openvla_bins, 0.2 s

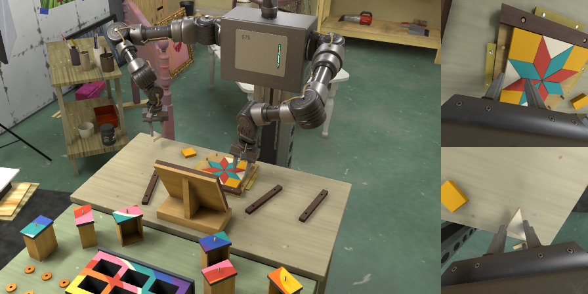R -284 -62 2021, 1 84 54, -99 7 -9, 35. L 81 93 1824, -15 79 60, -91 -35 24, 44. Base. Camera 1948, 1 -84 -55

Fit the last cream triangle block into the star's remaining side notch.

163 144 103 127 148 135 73 146 126 113 126 133 128 76 128 128 128
